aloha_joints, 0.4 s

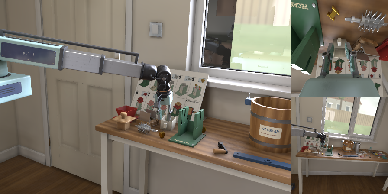R joints 60 81 147 147 14 -75 -67, 487 -637 82, 26 2 -97, -8 100 0, 34. Torso joints 688. Base. Camera -742 -1102 540, 87 41 -26, 43 -90 3
[1.039, 1.417, 0.147, 0.147, 0.244, -1.311, -1.172, 0.35, 0.688, 0.000, 0.000, 0.000]

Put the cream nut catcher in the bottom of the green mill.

[1.031, 1.393, 0.150, 0.150, 0.243, -1.283, -1.161, 0.35, 0.687, 0.000, 0.000, 0.000]
